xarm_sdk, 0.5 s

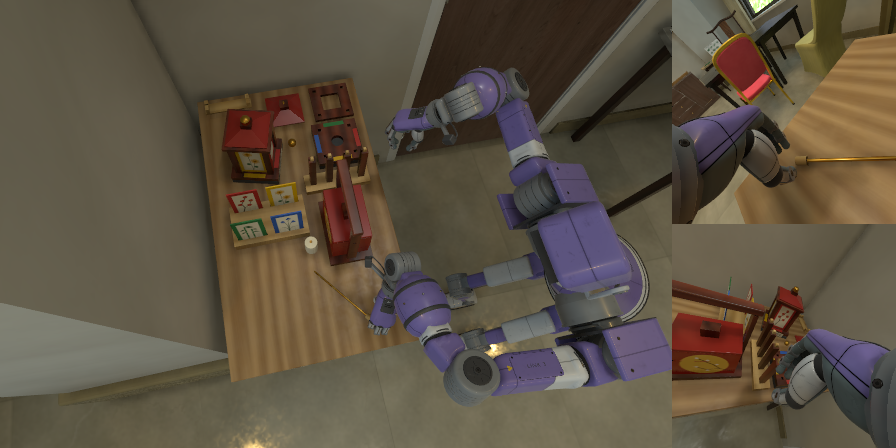R 371 -419 1033, 1 7 -100, 84 -54 -3, 23, tips 15 27 124, 24 66 126, 6 66 125, -10 40 66. L 519 -24 819, 3 -5 -100, -44 -90 3, 29, tips 15 -25 124, 21 -69 126, 4 -69 125, -12 -70 122. Base. Camera 689 103 1997, -10 -33 -94, -98 21 3
right.set_servo_cartesian([371.4, -418.5, 1032.5, -178.1, -3.9, 57.3])
right.set_gripper_position(207)
right.move_thumb(14.9, 27.5, 124.3)
right.move_index(23.8, 65.7, 125.6)
right.move_middle(6.4, 65.9, 125.3)
right.move_ring(-10.0, 40.4, 65.9)
left.set_servo_cartesian([518.8, -24.4, 819.1, 178.2, -2.6, -26.1])
left.set_gripper_position(254)
left.move_thumb(15.0, -25.2, 124.0)
left.move_index(20.8, -68.8, 125.6)
left.move_middle(4.1, -69.0, 125.1)
left.move_ring(-12.2, -69.7, 121.8)
base.move(0.0, 0.0, 0.0)

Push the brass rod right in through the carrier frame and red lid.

right.set_servo_cartesian([359.1, -441.4, 1040.7, -180.0, -0.9, 60.9])
right.move_thumb(14.8, 27.7, 124.3)
right.move_middle(6.4, 65.6, 125.5)
right.move_ring(-10.1, 40.9, 65.4)
left.set_servo_cartesian([519.4, -26.7, 814.8, 178.0, -2.6, -25.9])
left.move_thumb(15.1, -24.9, 124.0)
left.move_index(20.7, -69.3, 125.1)
left.move_ring(-12.3, -70.3, 121.8)
base.move(0.0, 0.1, 0.0)
